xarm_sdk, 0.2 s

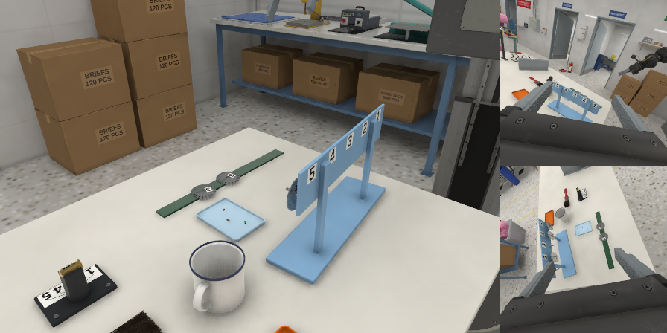R 389 -436 382, 67 10 -73, -10 -97 -23, 110. L 480 145 435, 38 -92 -7, -92 -38 7, 110. Camera 1214 56 496, -70 -53 -49, -59 81 -2
right.set_servo_cartesian([389.4, -435.9, 382.0, -162.6, -39.8, -17.5])
right.set_gripper_position(850)
left.set_servo_cartesian([480.2, 144.9, 435.0, 135.0, -84.3, -22.7])
left.set_gripper_position(850)

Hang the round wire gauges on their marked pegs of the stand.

right.set_gripper_position(572)
